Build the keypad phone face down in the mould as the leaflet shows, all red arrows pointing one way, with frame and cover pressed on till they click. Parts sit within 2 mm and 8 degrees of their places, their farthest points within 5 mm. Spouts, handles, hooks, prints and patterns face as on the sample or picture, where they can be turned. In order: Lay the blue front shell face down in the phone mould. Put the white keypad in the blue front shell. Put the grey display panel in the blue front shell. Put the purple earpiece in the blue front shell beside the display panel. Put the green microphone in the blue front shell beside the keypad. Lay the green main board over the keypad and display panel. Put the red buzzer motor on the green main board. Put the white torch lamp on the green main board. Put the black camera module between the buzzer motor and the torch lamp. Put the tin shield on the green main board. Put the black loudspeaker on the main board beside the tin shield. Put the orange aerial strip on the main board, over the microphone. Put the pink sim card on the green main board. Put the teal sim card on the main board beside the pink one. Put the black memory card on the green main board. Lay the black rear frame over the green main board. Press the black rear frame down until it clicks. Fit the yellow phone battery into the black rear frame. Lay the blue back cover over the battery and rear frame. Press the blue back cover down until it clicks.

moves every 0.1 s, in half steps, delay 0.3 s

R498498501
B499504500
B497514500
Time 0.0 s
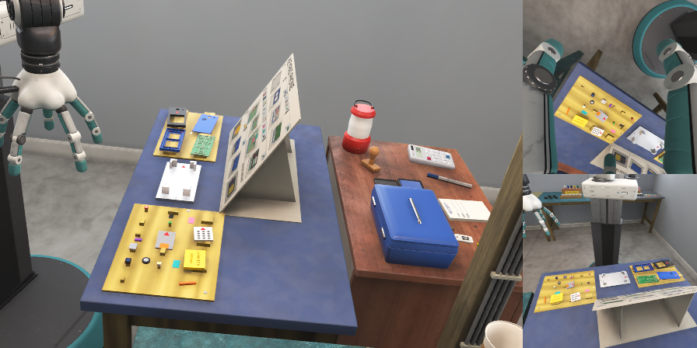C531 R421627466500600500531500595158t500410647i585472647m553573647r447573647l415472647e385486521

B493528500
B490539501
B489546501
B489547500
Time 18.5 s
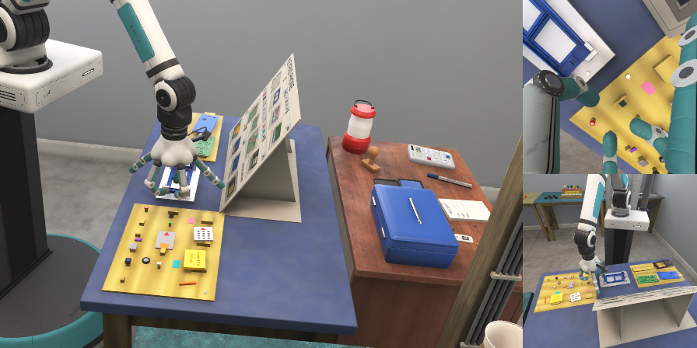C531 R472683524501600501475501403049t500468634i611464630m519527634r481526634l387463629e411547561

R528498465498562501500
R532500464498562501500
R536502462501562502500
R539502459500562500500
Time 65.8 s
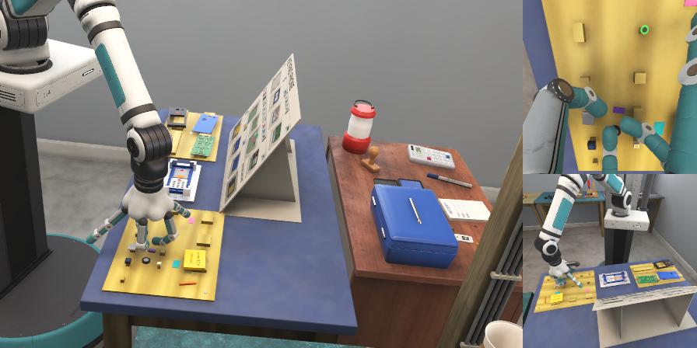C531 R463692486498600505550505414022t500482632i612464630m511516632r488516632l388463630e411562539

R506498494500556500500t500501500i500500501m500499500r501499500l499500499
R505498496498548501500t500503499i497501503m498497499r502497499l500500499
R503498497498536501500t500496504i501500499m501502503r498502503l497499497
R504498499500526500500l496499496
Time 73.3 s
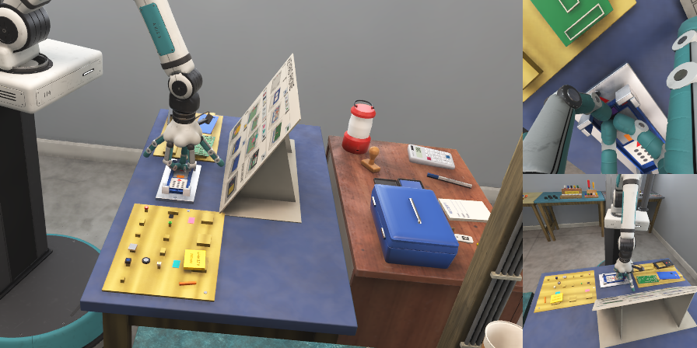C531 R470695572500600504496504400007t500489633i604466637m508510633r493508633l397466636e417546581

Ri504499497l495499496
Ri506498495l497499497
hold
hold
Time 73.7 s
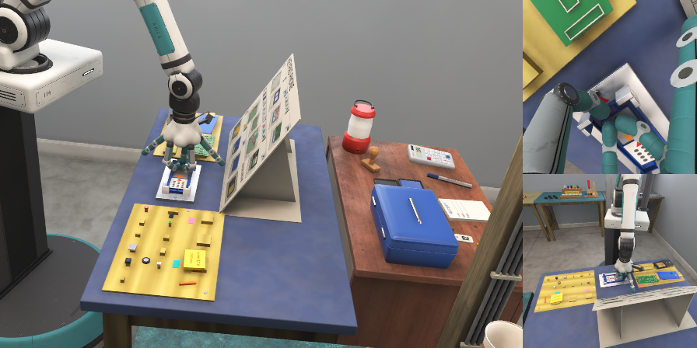C531 R470695572500600504496504400012t500486633i607465635m508512633r492511633l390464632e417546581

R497484492i502499498l499500499
R498470482499496498500
R499470454499488498500
R500480426500480500500t500499500i501500499
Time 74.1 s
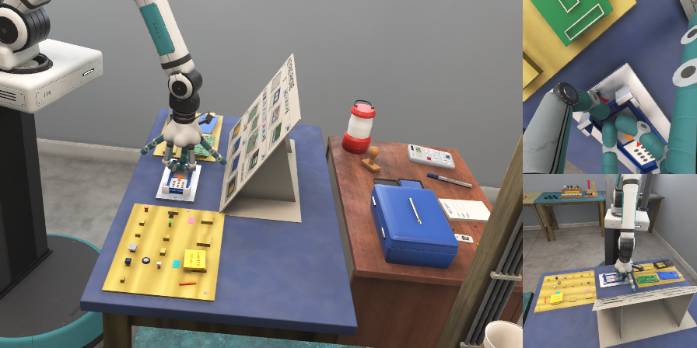C531 R470694572500600504496504400013t500486633i611464631m508512633r491512633l388463630e417545580

R502490406498472501500
R502496400498466501500
R502498400498462501500
R500498401497458499500i502499498
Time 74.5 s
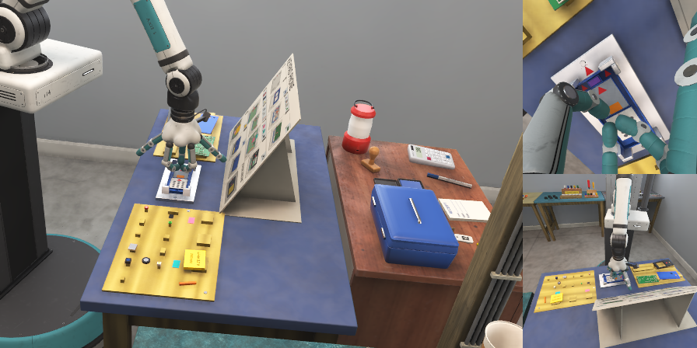C531 R471689558500600503510503401013t500485633i612464630m508512633r491512633l387464629e414544575

R500498401497458499500
R500498401497458499500
R500500401497460499500i501500499
R501498404497466499500
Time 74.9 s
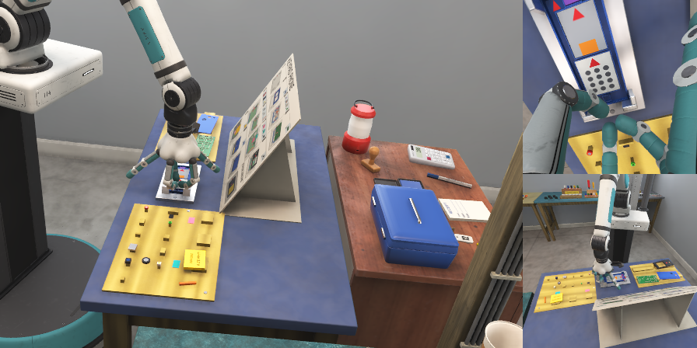C531 R471689536500600502539502408013t500485633i612463630m508512633r491512633l387464629e414548565

R501498417497474499500
R500500432497480499500
R500502451497486499500
R500504468498492501500
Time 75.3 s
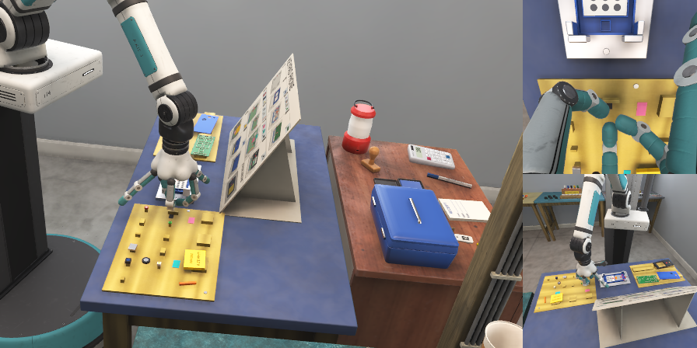C531 R472689516500600501561501421013t500485633i612464630m508512633r491512633l387464629e414552555

R499502485
hold
R498498501
hold
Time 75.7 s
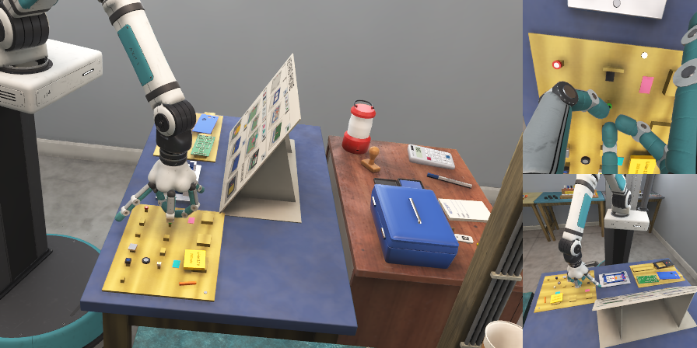C531 R472690508500600500567501426013t500485633i611464631m508512633r491512633l387464629e415555552

hold
hold
hold
R499498503
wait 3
R498510501
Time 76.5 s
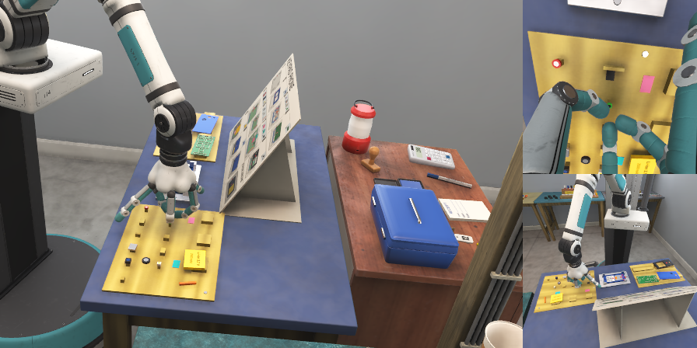C531 R472690508500600500567500426013t500485633i611464631m508512633r491512633l387464629e415555552

R497522499
R497526499
R497520499499500498500
R496510501
hold
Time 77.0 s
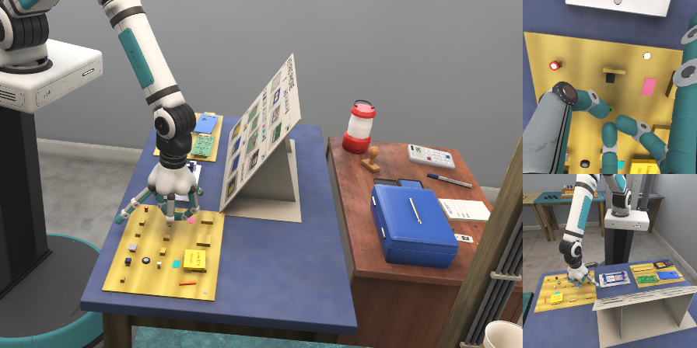C531 R472693508499600500567500426013t500485633i611464631m508512633r491512633l387464629e416556551

R498498501
Rt500503500m499498500r501499500
Rt500506500m497495500r503496500
hold
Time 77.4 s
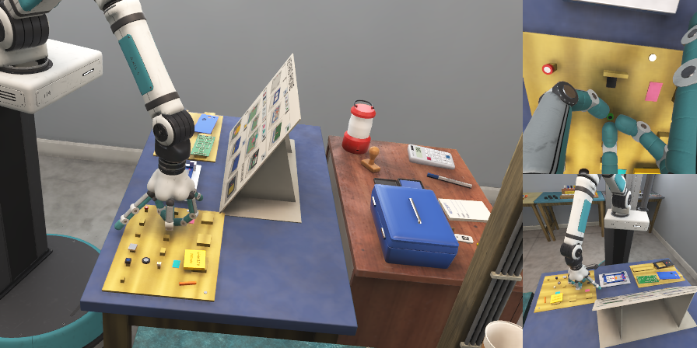C531 R471695508500600500567500426013t500485633i611464631m508512633r491512633l387464629e416558550

Rt500506499m497495499r503496499
Rt500506499m496495500r504496499
Rt500501500m497498500r504496501
Rt500501498i501500499m498499497r502499498l501500501
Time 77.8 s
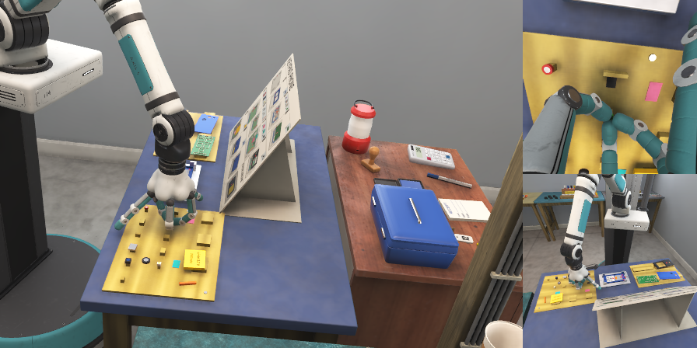C531 R472695508500600500567500426005t500490633i611464631m507508634r493509633l387464629e416558550

Rt500502497i499500501m497499496l504501504
Ri498501502m497499497l505502505
Rl505502504
Ri498500501l502501502
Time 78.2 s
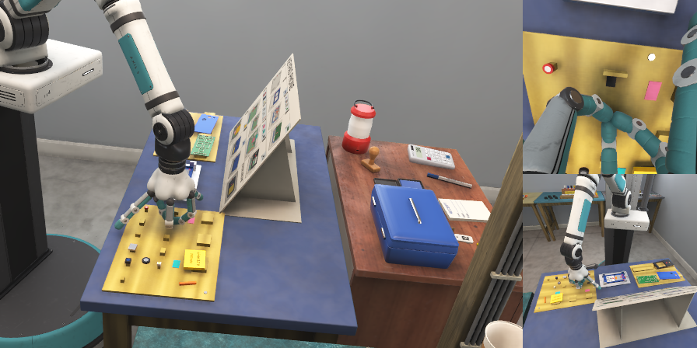C531 R472695508500600500567500426002t500492633i610464631m507507633r493507633l388464630e416558550

Ri498500501l501500500
Rl502500501
R498496501i496501503
R499482503500498500500l503501502
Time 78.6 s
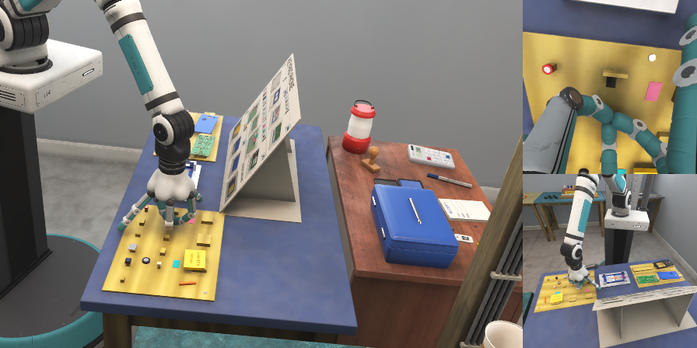C531 R472695508500600500567500426002t500492633i607465634m507507633r493508633l392465634e416558550

R499466509500492500500
R498462524500474500500
R498468539500454500500
R498480543500444500500
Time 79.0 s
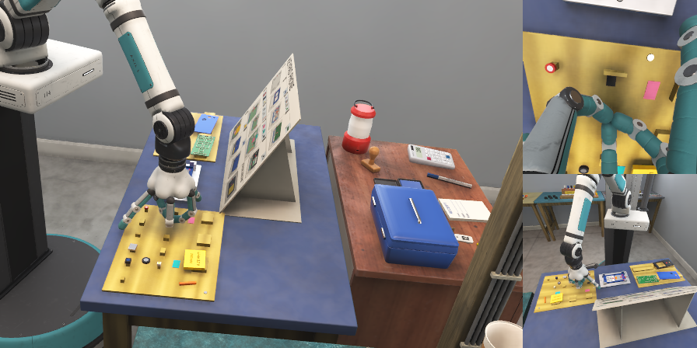C531 R472692509500600500569500427002t500492633i604466636m506507633r493508633l396466636e415556552

R497488539500442500500
R497494535500442500500
R498496532502440499500
R498496530502440499500
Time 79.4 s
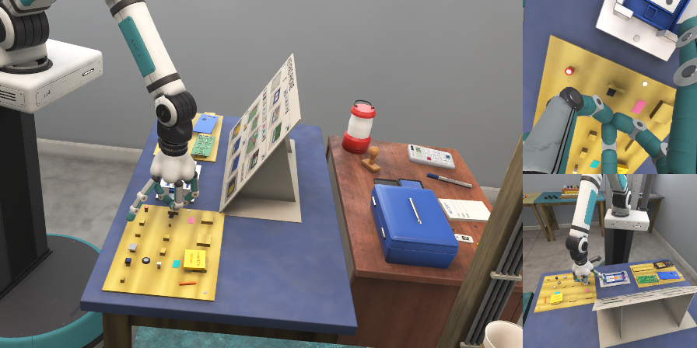C531 R471687517500600500591500458002t500492633i604466637m506507633r493508633l396466636e413551557

R498496530500442500500
R498498530500442500500
R498498530500440500500
R498498530500440500500
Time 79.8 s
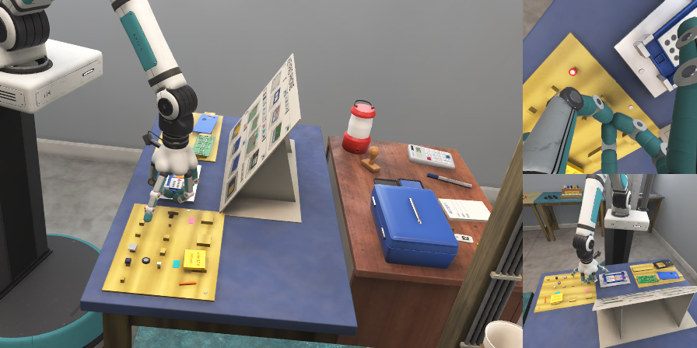C531 R471687524500600500600500501002t500492633i604466637m506507633r493508633l396466636e413549560

R498500530500440500500
R498500530500440500500
R498502532500442500500
R497504535500442500500
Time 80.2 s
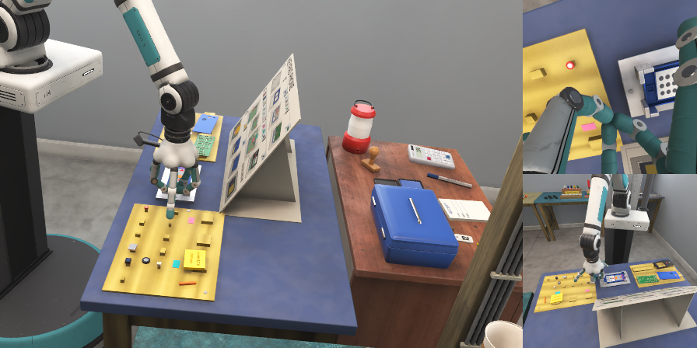C531 R471687531500600500589500545002t500492633i604466637m506507633r493508633l396466636e413547563

R497506535502442499500
R497510535502448499500
R497516533500458500500
R498520524500472500500
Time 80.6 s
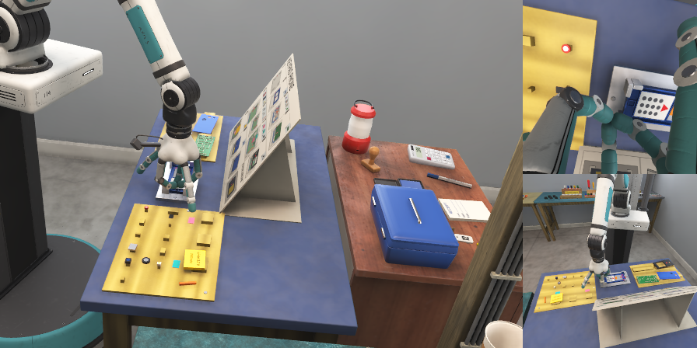C531 R471688538500600500562500579002t500492633i604466637m506507633r493508633l396466636e414546566

R497522516500486500500
R496516508500494500500
hold
hold
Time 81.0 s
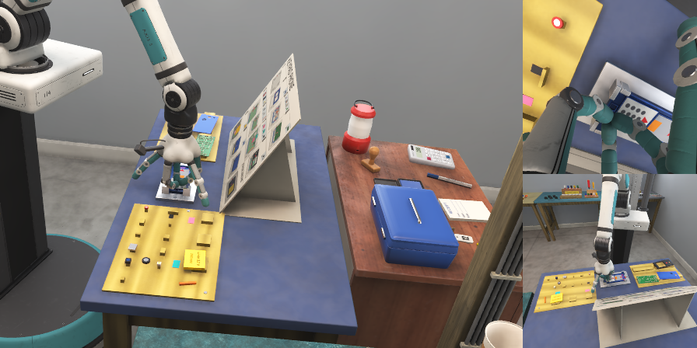C531 R471692544500600500542500591002t500492633i604466637m506507633r493508633l396466636e416548568

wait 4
R497498499
hold
hold
R497502497501500497500
R497506497
hold
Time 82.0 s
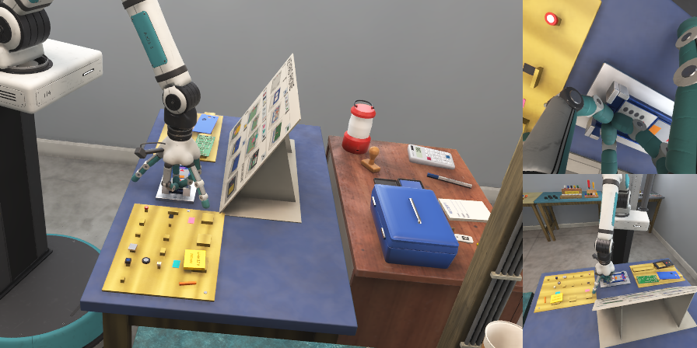C531 R471693544500600500542500591002t500492633i604466637m506507633r493508633l396466636e416548568

R497502499
hold
hold
hold
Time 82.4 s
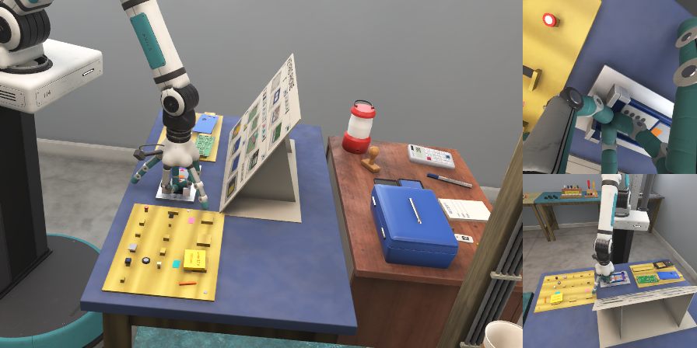C531 R471694544501600501542499591002t500492633i604466637m506507633r493508633l396466636e417549567

R498500501
R498500501501500502500
hold
hold
hold
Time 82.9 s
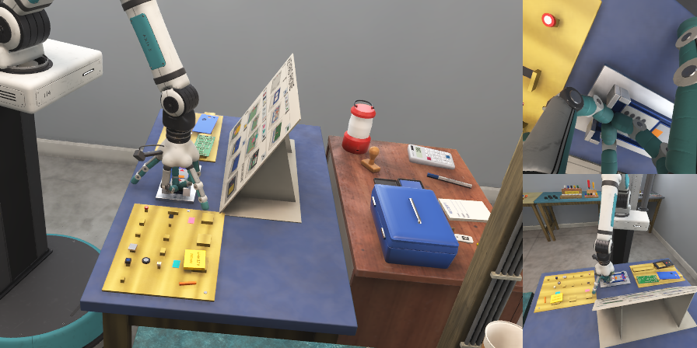C531 R471695544500600501542499591002t500492633i604466637m506507633r493508633l396466636e417549567

Rt500501499m499499499r501499499
Rt500500501m500499500r500499500
Rt500499500m500501500r500501500
Rm500501500r500501500
Rt500498500i501500500m501502500r499502500l499500500
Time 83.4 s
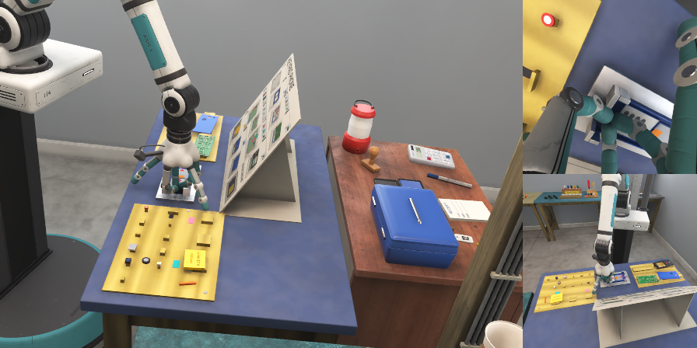C531 R471695544500600501542499591002t500492633i604466637m507507633r493508633l396466636e417549567

Rt500494500i505499496m502504500r498504500l495498497
Ri506498495m502504499l494498495
Rm501503499r500502500l494498495
Ri507498494
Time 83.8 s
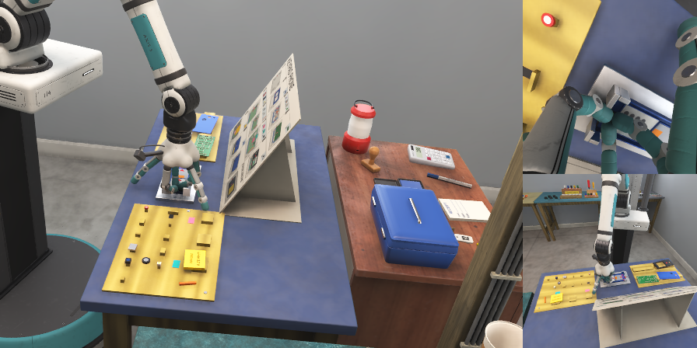C531 R471695544500600501542499591006t500490633i605466636m508508633r492509633l395466636e417549567

Rl497499497
Ri504499496
Rl499500499
Ri502499498
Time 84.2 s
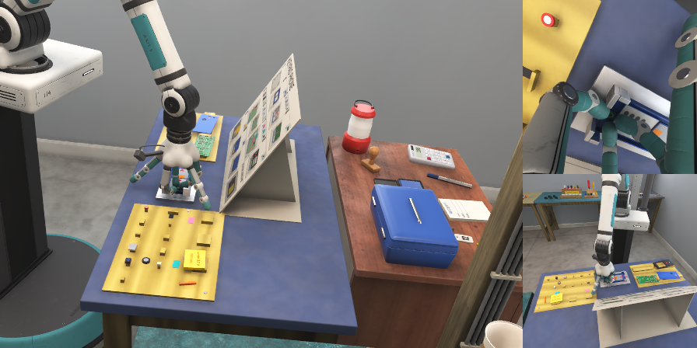C531 R471695544500600501542499591013t500486633i610464632m509511632r491512633l388464630e417549567

Ri502499498
Ri504499496l496499497
R498488501i501500499l497499497
R498468501i501500499l499499498
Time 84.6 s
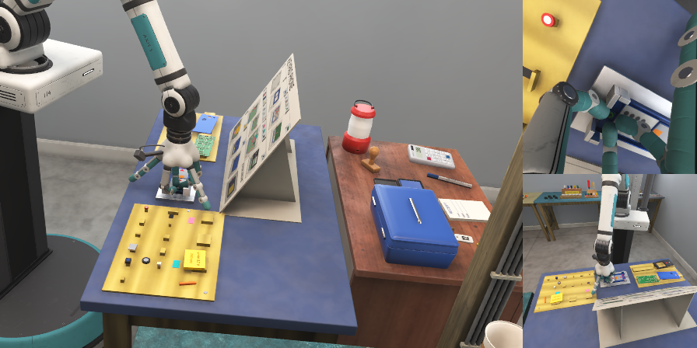C531 R471695544500600501542499591013t500486633i611464631m509511632r492512633l390464632e417549567

R498452501497500499500
R497444499
R497454499l499500500
hold
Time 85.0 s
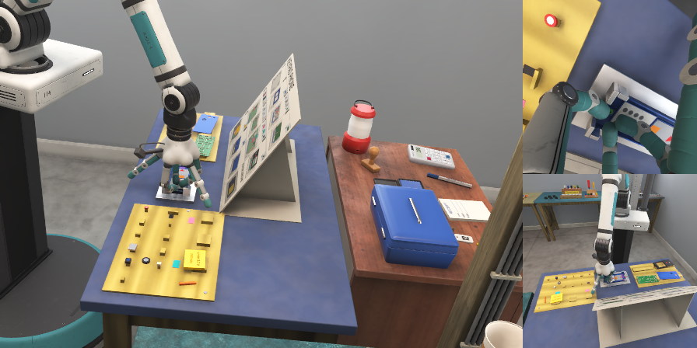C531 R471690544500600501542500591013t500486633i613463629m509511632r492512633l388463629e414546569

R500496500
hold
hold
Rt500497503m501503503r498503503
